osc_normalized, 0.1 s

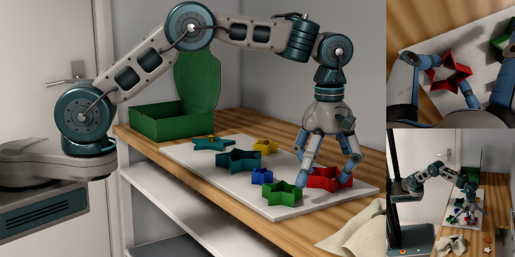R 500 -481 45, 0 0 -100, -13 99 0, 53, tips 0 -36 158, 124 0 138, 0 36 158, -124 0 138. Base. Camera -392 -979 410, 68 69 -26, 70 -71 -3

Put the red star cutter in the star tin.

[0.000, -0.001, 0.025, 0.000, 0.000, 0.000, 0.54, 0.000, 0.003, -0.011, -0.015, 0.000, 0.016, 0.000, -0.027, -0.011, 0.015, 0.000, 0.016, 0.000, 0.000, 0.000]
